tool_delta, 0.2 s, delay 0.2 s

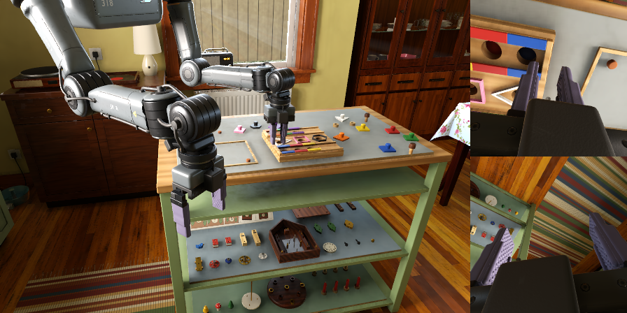R -70 396 517, 0 100 0, -60 0 -80, 94. L 144 455 1017, 0 100 0, -98 0 -19, 26. Base. Camera 542, 0 45 89, 100 1 0

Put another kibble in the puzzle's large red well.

R500500500 L501589507499500500500 B500500500
